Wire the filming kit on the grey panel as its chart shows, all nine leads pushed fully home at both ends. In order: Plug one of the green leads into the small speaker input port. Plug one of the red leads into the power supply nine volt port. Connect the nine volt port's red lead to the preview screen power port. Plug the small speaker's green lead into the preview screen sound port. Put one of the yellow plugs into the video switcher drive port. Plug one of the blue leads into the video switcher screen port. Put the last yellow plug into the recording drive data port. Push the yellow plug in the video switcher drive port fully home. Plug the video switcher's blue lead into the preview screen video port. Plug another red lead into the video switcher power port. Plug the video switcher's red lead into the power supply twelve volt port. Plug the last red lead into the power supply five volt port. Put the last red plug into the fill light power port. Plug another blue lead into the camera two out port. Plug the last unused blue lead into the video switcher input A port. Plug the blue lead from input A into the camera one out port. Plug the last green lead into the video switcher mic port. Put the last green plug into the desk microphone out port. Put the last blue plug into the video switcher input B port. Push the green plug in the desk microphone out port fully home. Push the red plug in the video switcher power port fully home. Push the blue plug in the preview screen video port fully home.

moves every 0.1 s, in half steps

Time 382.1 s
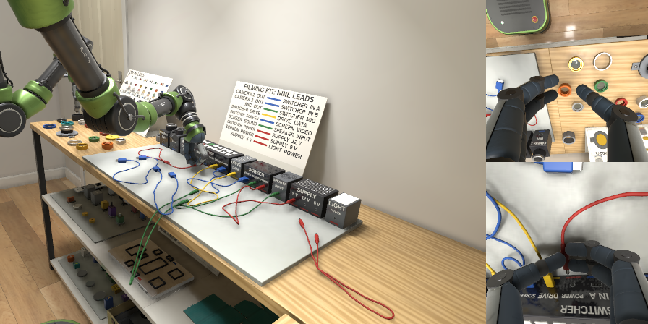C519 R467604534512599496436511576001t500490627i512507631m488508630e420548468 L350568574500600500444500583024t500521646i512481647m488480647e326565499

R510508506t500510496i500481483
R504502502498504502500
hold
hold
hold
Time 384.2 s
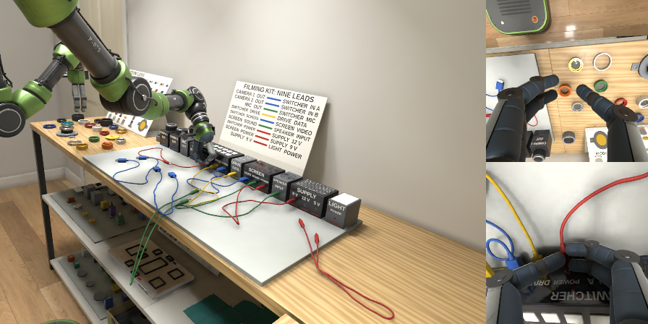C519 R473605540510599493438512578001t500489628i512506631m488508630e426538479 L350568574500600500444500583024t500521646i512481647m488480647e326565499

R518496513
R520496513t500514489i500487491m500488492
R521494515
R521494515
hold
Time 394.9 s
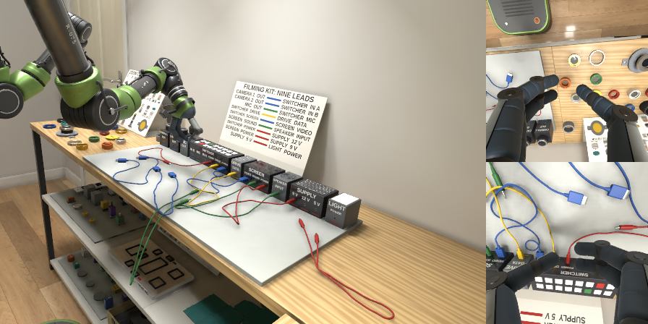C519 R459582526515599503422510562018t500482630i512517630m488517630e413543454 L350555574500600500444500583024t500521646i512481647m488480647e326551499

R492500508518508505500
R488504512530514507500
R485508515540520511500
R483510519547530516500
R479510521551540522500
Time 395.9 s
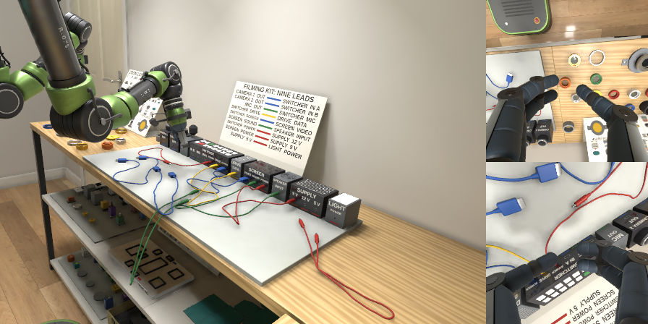C519 R453586534507587548463458583022t500480630i512519631m488519631e412547443 L350554574500600500444500583024t500521646i512481647m488480647e326551500

R477514515531572537500
R479514515527574537500
R477514515521574539500
R477514517515576541500
R477514519509576540500
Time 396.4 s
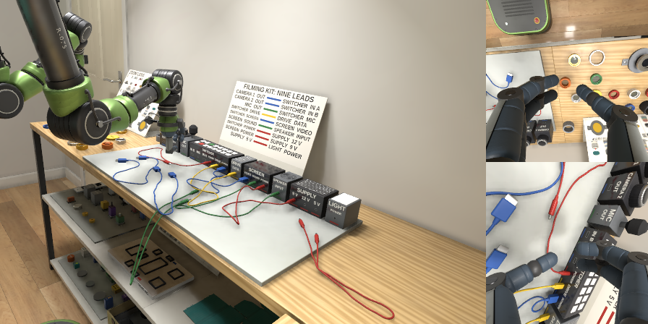C519 R449588538513581558517441579022t500480630i512519631m488519631e411548441 L350554574500600500444500583024t500521646i512481647m488480647e326551500

R477514521500574542500
R477516521494572542500
R479516519489566540500
R479518517485560535500
R481516513481552531500
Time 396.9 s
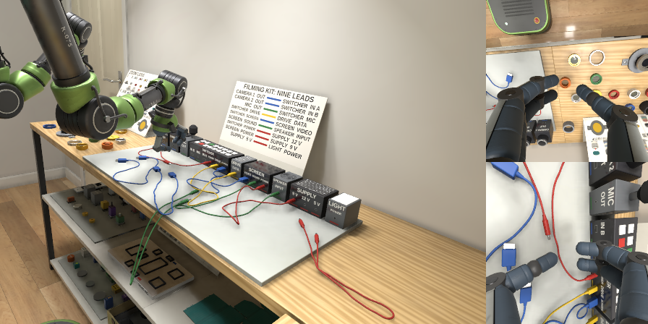C519 R445592542517586547565454560022t500480630i512519631m488519631e414546447 L350554574500600500444500583024t500521646i512481647m488480647e326551500

R482514509477546527500
R484512505477538521500
R486510503479530517500
R488508502483524513500
R492504502488518512500
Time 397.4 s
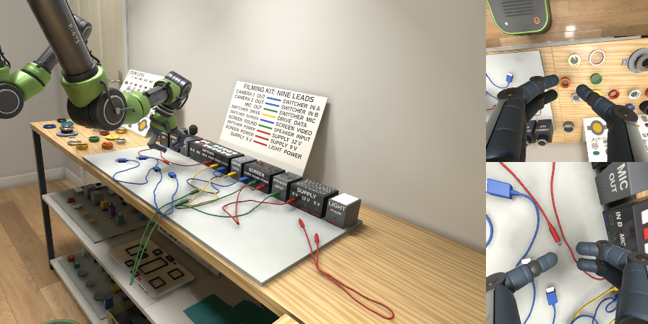C519 R441595544514594530584473546022t500480630i512519631m488519631e416542455 L350554574500600500444500583024t500521646i512481647m488480647e326551499

hold
hold
hold
hold
R498504500494498502500
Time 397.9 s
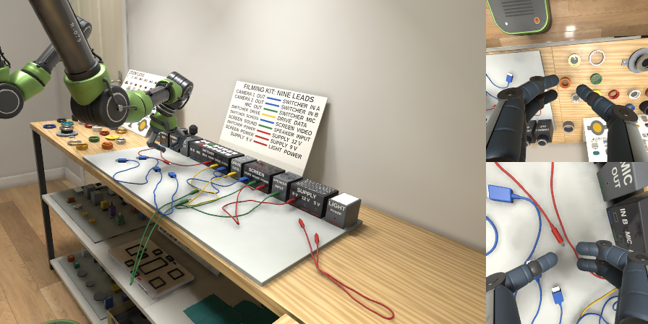C519 R441595544512596527587477543022t500480630i512519631m488519631e417541456 L350554574500600500444500583024t500521646i512481647m488480647e326551499

R494510504490496504500
R490518510482494507500
R487526514476492511500
R485530517470492513500
R485532519468490513500
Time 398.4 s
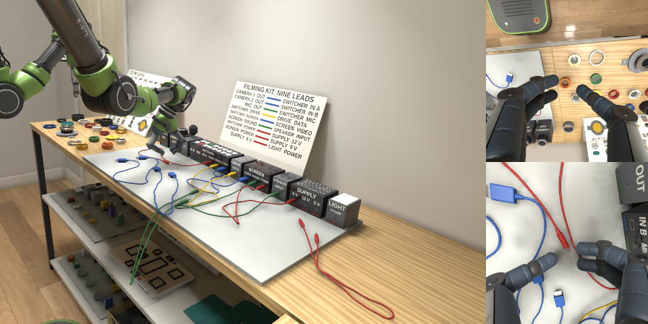C519 R439600546506599513586489549022t500480630i512519631m488519631e420536465 L350554574500600501444500583024t500521646i512481647m488480647e326551499

R485534515472492511500
R490534512478494509500
R492534504486496505500
R496530500
R498526498
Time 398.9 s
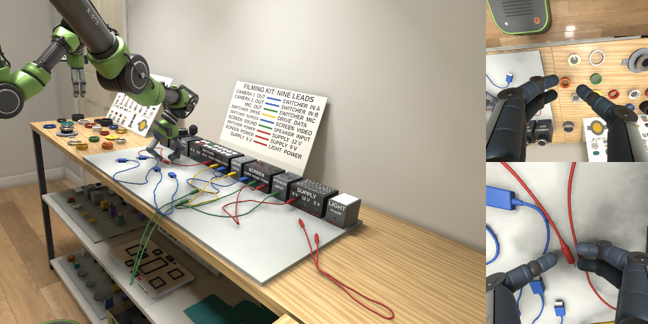C519 R437607548501600500585499553022t500480630i512519631m488519631e424524479 L350555574500600500444500583024t500521646i512481647m488480647e326551499

R500520498
hold
R500506496
hold
hold
Rt500505500i500495500m500496501
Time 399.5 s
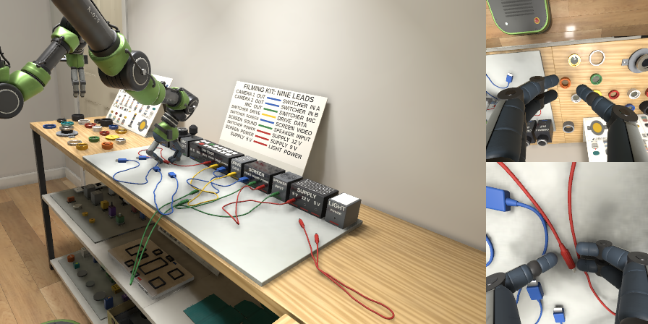C519 R437609548501600500585499553022t500480630i512519631m488519630e424522481 L350554574500600500444500583024t500521646i512481647m488480647e326551499

hold
Rt500505500i500495500m500495501
Rt500505500i500495500m500501500
Rt500505500i500495500
Rt500505500i500494500
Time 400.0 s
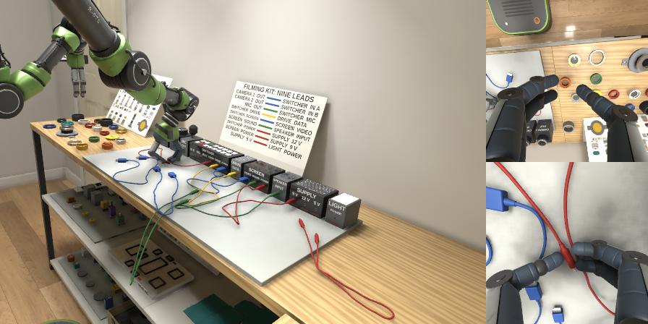C519 R437609549501600501585499553011t500488630i512515631m488517630e424522481 L350554574500600500444500583024t500521646i512481647m488480647e326551499

Rt500501499i500498499m500500501
Rt500506495i500493496m500494498
Rt500509494i500490495m500491497
Rt500506497i500493497m500493498
Rt500502500i500497499m500494499
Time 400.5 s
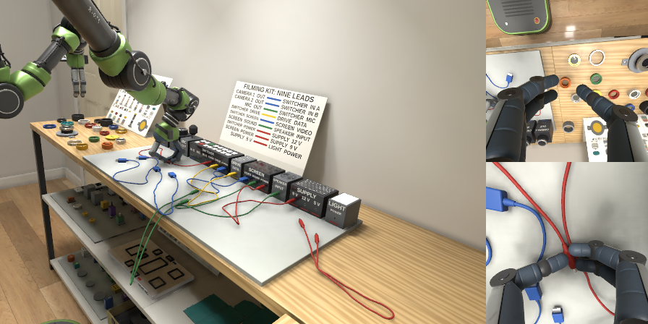C519 R437609549501600501585499553004t500493627i512511630m488517630e424522481 L350555574500600500444500583024t500521646i512481647m488480647e326551499

R494498494t500502499i500496498m500494498
R494496494502502500500t500503499i500495498m500493498
R496492496t500504498
R498486496506504498500t500505497i500494497m500493497
R500478496510504498500t500506497i500493497
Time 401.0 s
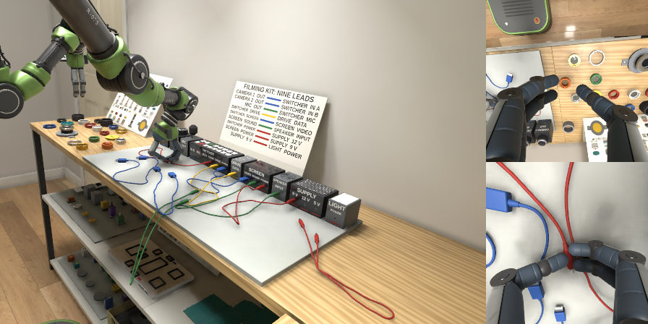C519 R437608548501600502585498552002t500493627i512511630m488514630e424524479 L350554574500600500444500583024t500521646i512481647m488480647e326551499

R500468496514506497500i500493496m500494497
R500458494516508495500t500507496i500492496m500493497
R498454494518510493500
R498452494518510493500t500508495i500491495m500493497
R498462494516508495500
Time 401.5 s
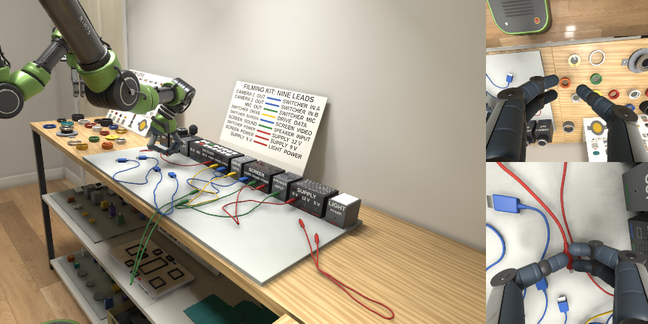C519 R437600548505599513588489547001t500493627i512511631m488513630e420534469 L350554574500600500444500583024t500521646i512481647m488480647e326551499

R498474496510506496500t500509494i500490494m500492496
hold
hold
Rt500510494i500489494m500491496
hold
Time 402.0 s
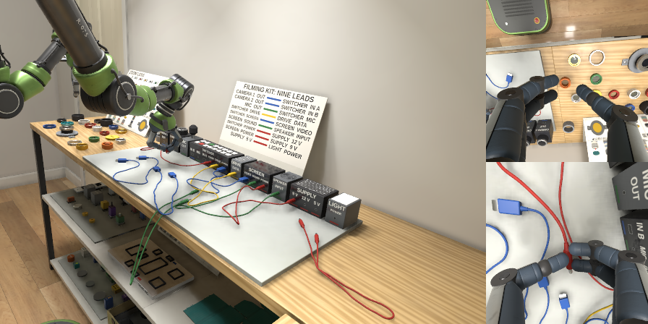C519 R437598548507599516589487544001t500494627i512511631m488512630e419536466 L350555574500600500444500583024t500521646i512481647m488480647e326551499

Rt500511493i500488493m500491495
Ri500487492m500490494
R502498494504498498500t500512492i500486492
R505494486512494494500
R509490478520488489500
R513488468527480483500t500513491i500485491m500489493
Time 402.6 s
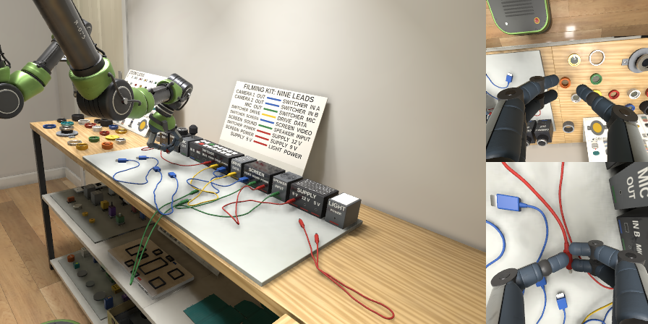C519 R438597547509597522586481547001t500494627i512511631m488512630e418538462 L350555574500600500444500583024t500521646i512481647m488480647e326551499

R515484461531470479500
R520480453531460473500
R522478451529452467500
R522478449523446463500
R522480451517440461500
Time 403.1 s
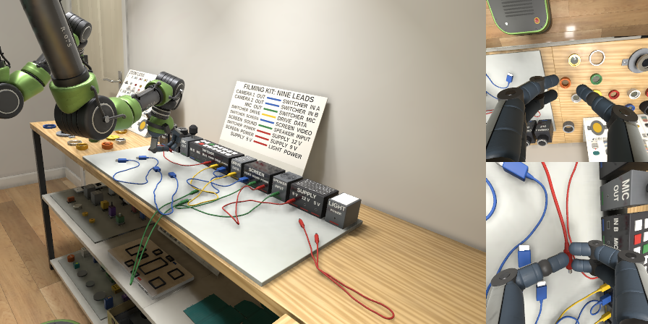C519 R442593539517588545564456563001t500494627i512511631m488512630e413546446 L350554574500600500444500583024t500521646i512481647m488480647e326551499

R522480453510438458500
R524480453504436458500
R530482449498440458500
R542484440491446460500
R557488426487454464500
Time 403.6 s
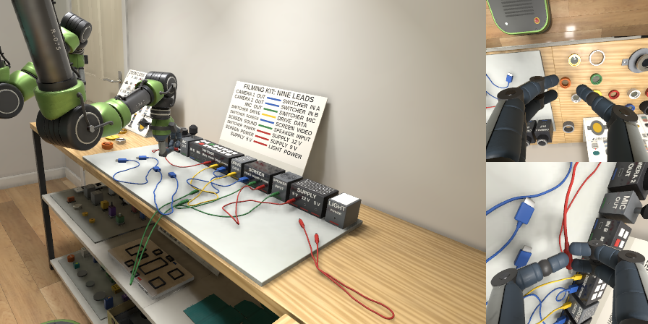C519 R448590529520582553521443580001t500494627i512511631m488512630e409549435 L350554574500600500444500583024t500521646i512481647m488480647e326551500

R571492415483462467500
R579492407479466471500
R586492403475470473500
R586492401471472477500
R588492401469476479500
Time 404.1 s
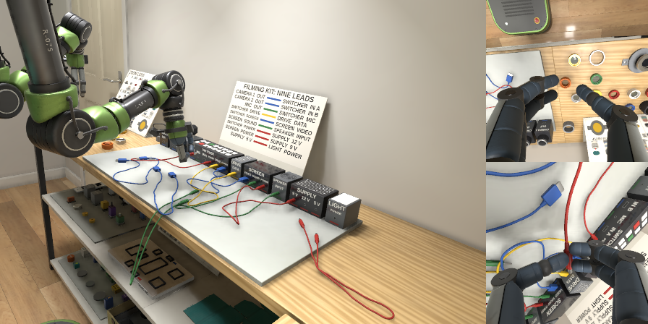C519 R464589511524585546492455589001t500494627i512511631m488512630e407551428 L350554574500600500444500583024t500521646i512481647m488480647e326551500

R588492401467478483500
R588494399464480487500
R590494399462484493500
R592492397462486497500
R592492397464490503500
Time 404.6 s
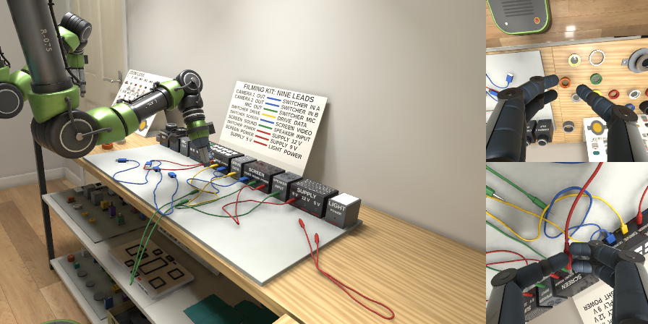C519 R482588492525593528477477595001t500494627i512511631m488512630e410551427 L350554574500600500444500583024t500521646i512481647m488480647e326551500

R590492401468492507500
R585492407472496509500
R577494415476498511500
R569492424480500511500
R558494434484500511500
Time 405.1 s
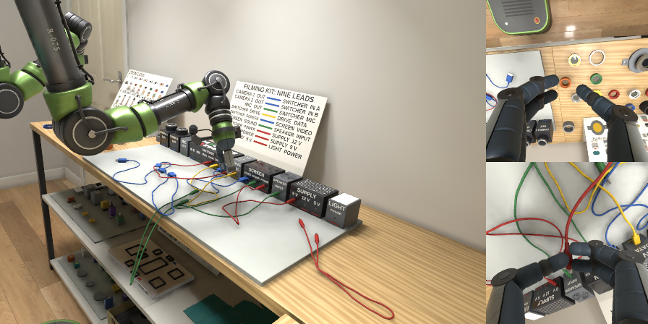C519 R497586475517598513476492597001t500494627i512511631m488512630e417549430 L351554574500600501444500583024t500521646i512481647m488480647e326551500

R550494444486502509500
R540496455490502508500
R529496465492502506500
R521496475494500504500
hold
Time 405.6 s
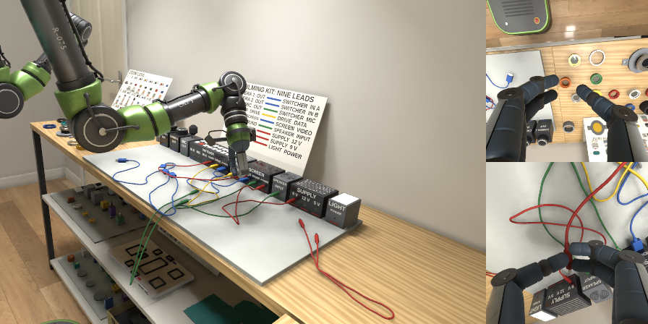C519 R504586467512599506476497597001t500494627i512511631m488512630e423548432 L351554574500600501444500583024t500521646i512481647m488480647e326551500

hold
hold
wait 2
R498490500500498498500t500513492i500484490
R498480498502498496500
R498474498502496494500
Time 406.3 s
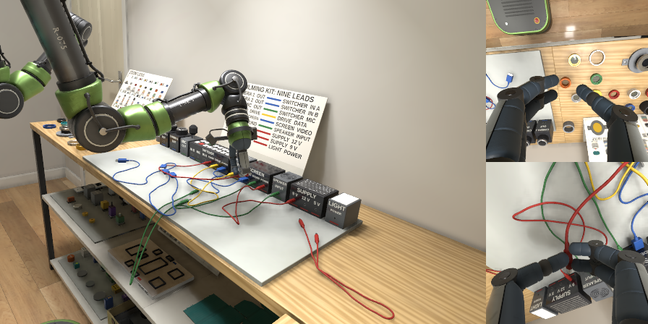C519 R505584466513599506475497597001t500494627i512511631m488512630e424548432 L351554574500600501444500583024t500521646i512481647m488480647e326551500

R498474498502496494500
R498480498
hold
hold
hold
hold
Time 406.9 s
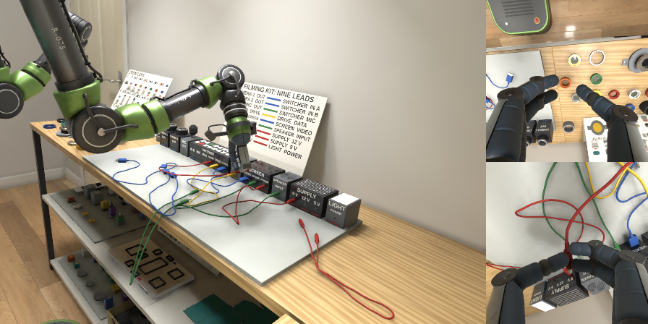C519 R505582466515599507474497596001t500494627i512511631m488512630e423548432 L351554574500600501444500583024t500521646i512481647m488480647e326551500

R498504500 L498504498
R498516498e500518500 L498516498e500518500
R498536498e500536500 L498536498e500536500
R498552498e500552500 L498554498e500552500
R498562500e500558500 L498562498e498558498
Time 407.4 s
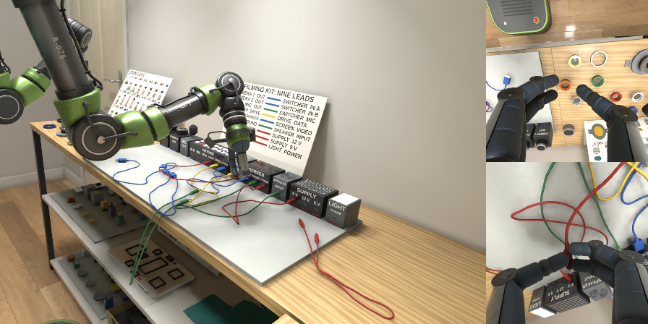C519 R504587466515599507474497596001t500494627i512511631m488512630e423552432 L350560574500600501444500583024t500521646i512481647m488480647e326555499

R498560500e500558500 L498562500e500558498
R498550500e502556502 L498550500e504558506
R498532498e502540502 L498532500e504542506
hold
hold
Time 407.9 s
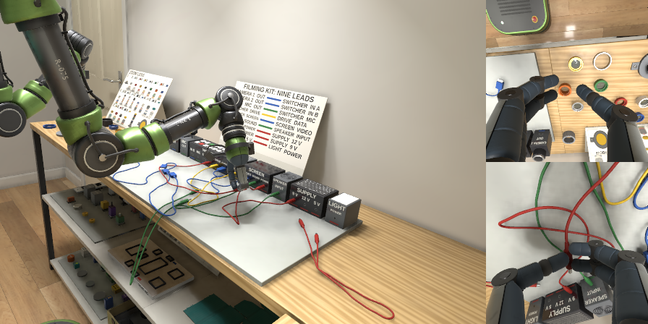C519 R504595466515599507474497596001t500494627i512511631m488512630e423561432 L350568574500600501444499583024t500521646i512481647m488480647e326565500

hold
hold
R510498494502494502500
R522496491506490504500
R539494483510482508500
R551494478512478510500
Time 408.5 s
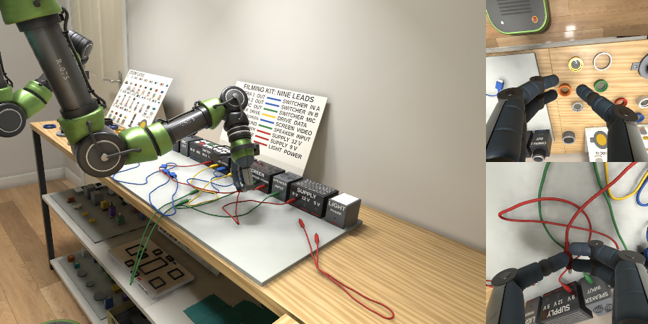C519 R508595465512599511468494595001t500494627i512511631m488512630e424561432 L350568574500600500444500583024t500521646i512481647m488480647e326565500

R565496472513472517500
R575498469517468519500
R585504465517464523500
R589510463519462523500
R587514465517462523500
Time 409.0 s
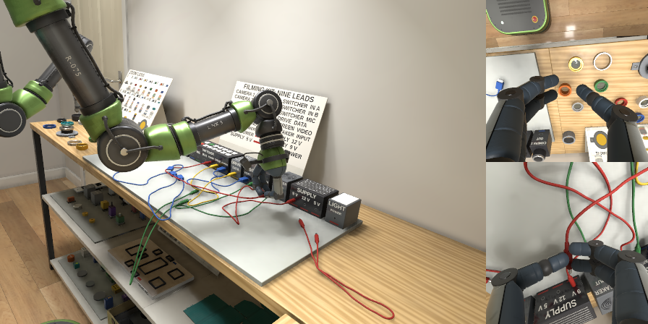C519 R523596460494597522450478584001t500494627i512511631m488512630e437557432 L350568574500600501444500583024t500521646i512481647m488480647e326565500

R579518469515464521500
R569524477511470516500
R559528486510478512500 L498500498
R548530500506486506500
R540530509504492504500i500484489
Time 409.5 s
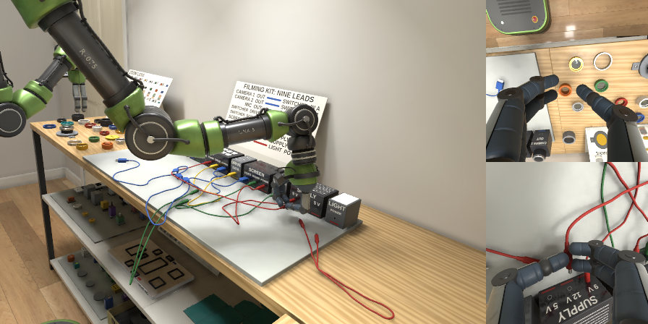C519 R536601457479594527440466572001t500494627i512511631m488512630e452549431 L351568574500600501444499583024t500521646i512481647m488480647e326565499

R529528515
R521522517502498500500
R512514512
R506506506
hold
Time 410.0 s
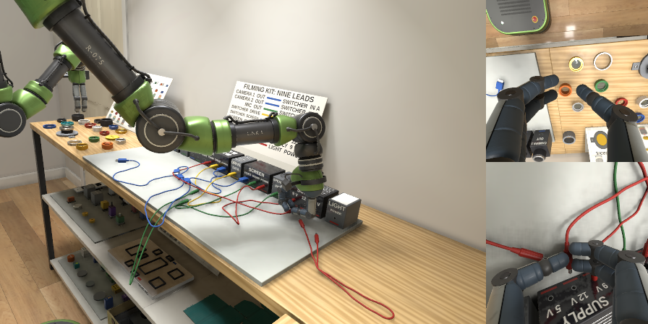C519 R539605459478594527439465571001t500494627i512511631m488512630e457545433 L351568574500600501444499583024t500521646i512481647m488480647e326565499

hold
hold
R506496508500496498500
R515496517500492496500
R521496525
R523496525
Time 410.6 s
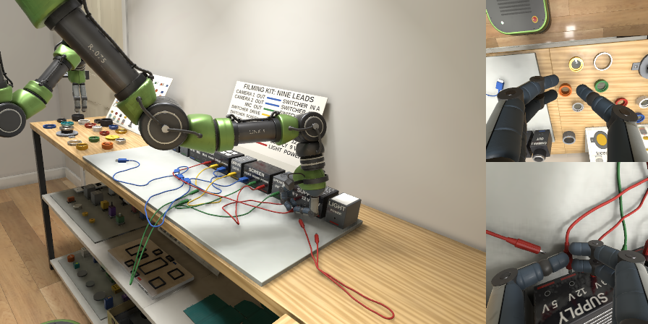C519 R542605462479594527436466569001t500494627i512511631m488512630e459544434 L351568574500600501444499583024t500521646i512481647m488480647e326565499

R521496521
R515498517
R512498512
R508498510
R508496508
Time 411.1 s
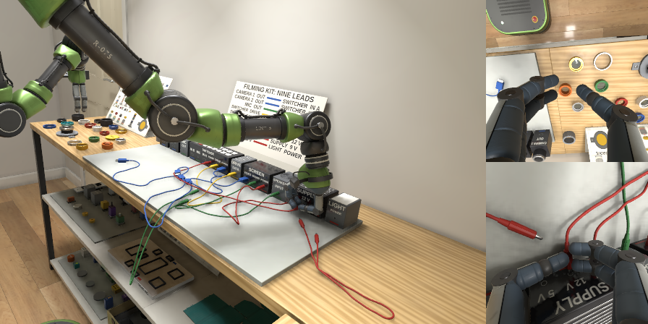C519 R545605465479594527436466569001t500494627i512511631m488512630e463540436 L351568574500600501444499583024t500521646i512481647m488480647e326565499

R506496506
R506496506
R506496506
hold
hold
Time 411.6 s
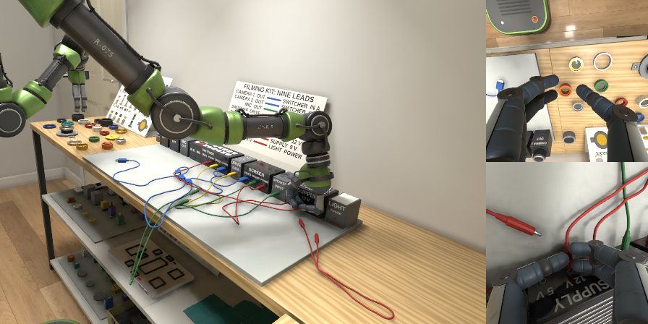C519 R546605465479594526436466569001t500494627i512511631m488512630e464538437 L350568573500600501444499583024t500521646i512481647m488480647e326565499

hold
hold
R506494506
R508492506
R510492508
R512492510
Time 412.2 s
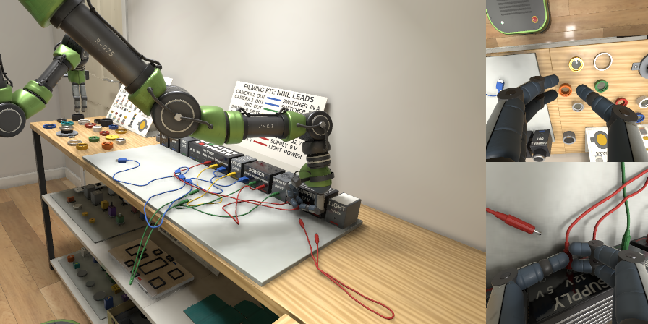C519 R546605466478594526436466569001t500494627i512511631m488512630e465538437 L350568573500600501444499583024t500521646i512481647m488480647e326565499

R514494513
R515494515
R515494515t500512492i500483488
R513494515
R514494513t500513490i500485491
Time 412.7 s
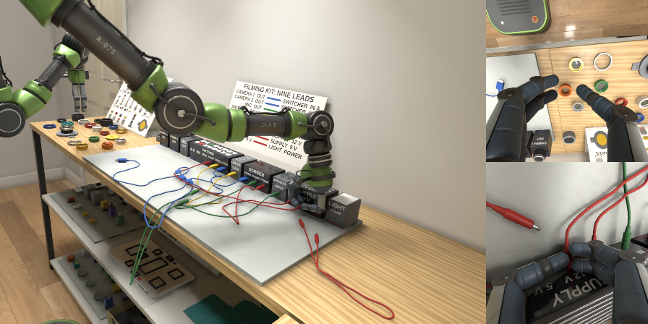C519 R547605466478594526436466569001t500494627i512511631m488512630e466536438 L350568573500600501444499583024t500521646i512481647m488480647e326565499

hold
R506494506
R500496500
R496496496
R492496494
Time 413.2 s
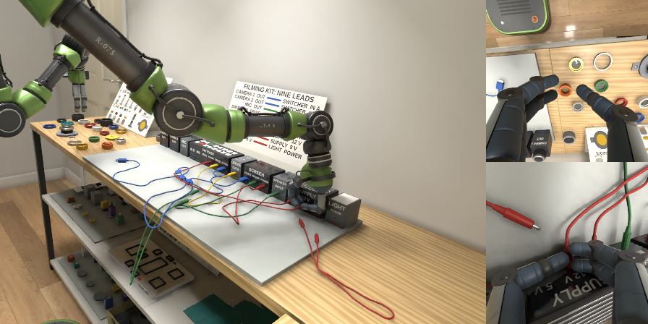C519 R547605466479594527435466568001t500494627i512511631m488512630e465537437 L351568573500600501444499583024t500521646i512481647m488480647e326565500

hold
hold
hold
R494496498500500500500
hold
hold
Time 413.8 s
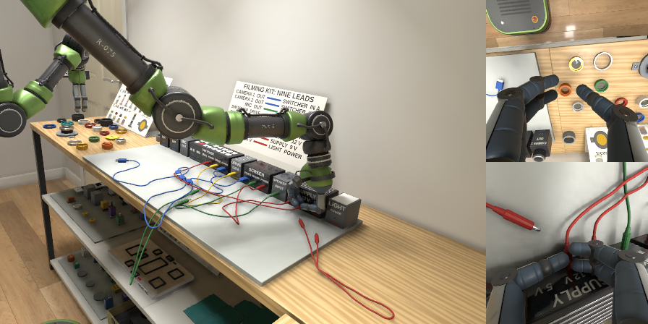C519 R547605466479594527436466569001t500494627i512511631m488512630e464538437 L351568574500600501444499583024t500521646i512481647m488480647e326565499

R496498498t500510493i500489494m500491495
R498498500t500504498i500496498m500497498
Rt500499500i500501500m500501500
Rt500498500i500502500m500502500
Rt500496500i500503500m500504500
Rt500495500i500504500m500505500
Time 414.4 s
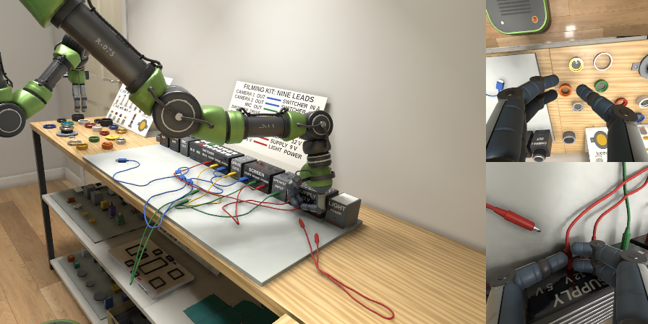C519 R547605466479594527436466569005t500492627i512513632m488514630e465538437 L350568573500600501444499583024t500521646i512481647m488480647e326565499

R498498500t500492501i500504499m500505500
Rt500493501
Rt500495501
Rt500497501
Rm500501501
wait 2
R496496500
Rm500500499
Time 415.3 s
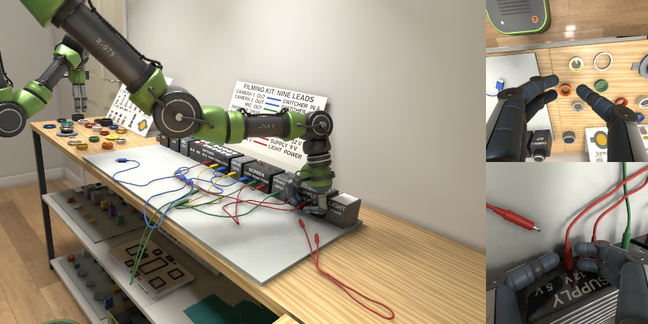C519 R547605466479594527436466569019t500482629i512517631m488519631e465538437 L351568574500600501444499583024t500521646i512481647m488480647e326565499

hold
R498498500
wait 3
R496500500498498502500m500500501
R492504500498494502500
R490508500498492504500
